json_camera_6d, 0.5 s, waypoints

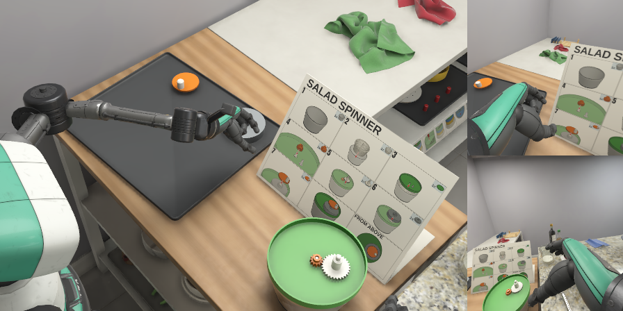R 183 242 838, 3 -19 98, 91 -39 -10, 96, tips 15 -12 123, 21 106 124, 4 106 125, -13 107 122, -28 104 102. L 47 -41 1365, 64 56 53, -16 77 -62, 31, tips 15 -15 125, 15 -78 125, 6 -43 74, -10 -41 66, -21 -39 60. Base. Camera 2035, 1 -65 -76
{"right": {"position": [0.183, 0.242, 0.838], "rotation": [-0.406, -0.898, -0.167, 0.913, -0.394, -0.103], "gripper": 0.096, "thumb": [0.015, -0.012, 0.123], "index": [0.021, 0.106, 0.124], "middle": [0.004, 0.106, 0.125], "ring": [-0.013, 0.107, 0.122], "little": [-0.028, 0.104, 0.102]}, "left": {"position": [0.047, -0.041, 1.365], "rotation": [0.752, -0.308, -0.583, -0.163, 0.770, -0.617], "gripper": 0.031, "thumb": [0.015, -0.015, 0.125], "index": [0.015, -0.078, 0.125], "middle": [0.006, -0.043, 0.074], "ring": [-0.010, -0.041, 0.066], "little": [-0.021, -0.039, 0.060]}, "base": [0.000, 0.000, 0.000]}

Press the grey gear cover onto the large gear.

{"right": {"position": [0.183, 0.243, 0.839], "rotation": [-0.407, -0.898, -0.167, 0.913, -0.394, -0.103], "gripper": 0.096, "thumb": [0.015, -0.012, 0.123], "index": [0.021, 0.106, 0.124], "middle": [0.004, 0.106, 0.125], "ring": [-0.013, 0.107, 0.122], "little": [-0.028, 0.104, 0.102]}, "left": {"position": [-0.016, -0.127, 1.481], "rotation": [0.772, -0.441, -0.458, 0.073, 0.777, -0.625], "gripper": 0.030, "thumb": [0.015, -0.014, 0.125], "index": [0.015, -0.078, 0.125], "middle": [0.006, -0.043, 0.074], "ring": [-0.010, -0.041, 0.066], "little": [-0.021, -0.039, 0.060]}, "base": [0.000, 0.000, 0.000]}
